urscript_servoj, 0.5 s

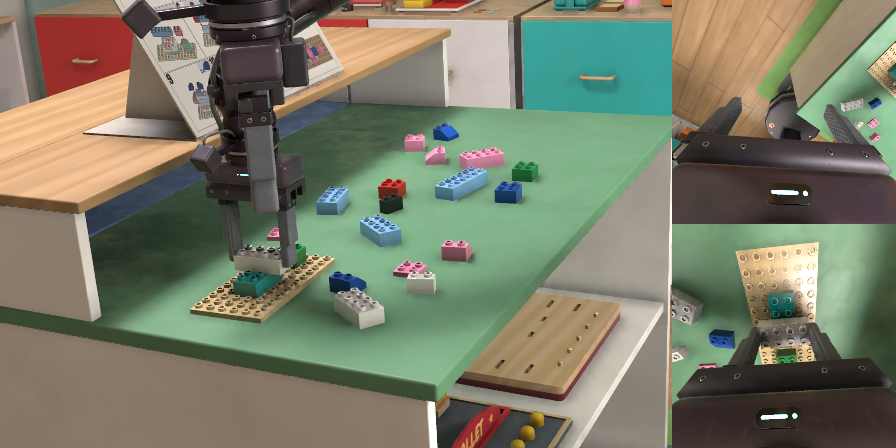R joints 84 -4 -120 37 -67 20 62, 599 -54 45, 0 0 -100, 96 -27 0, 63. L joints 126 46 -128 97 -76 23 151, 491 283 247, 1 0 -100, 26 -97 1, 110. Torso joints 716. Base. Camera 241 1167 519, 20 -92 -33, -98 -18 -8
servoj([1.4740, -0.0679, -2.0958, 0.6411, -1.1665, 0.3484, 1.0776]) # right
rq_move(110) # right
servoj([2.1935, 0.8037, -2.2333, 1.6996, -1.3322, 0.3937, 2.6320]) # left
rq_move(0) # left
set_torso([0.716])
set_base([0.000, 0.000, 0.0000])

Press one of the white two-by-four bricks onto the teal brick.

servoj([1.4788, -0.0561, -2.0861, 0.6640, -1.1698, 0.3362, 1.0837]) # right
rq_move(81) # right
servoj([2.1974, 0.8070, -2.2329, 1.7036, -1.3345, 0.3938, 2.6324]) # left
set_base([0.000, 0.000, 0.0004])
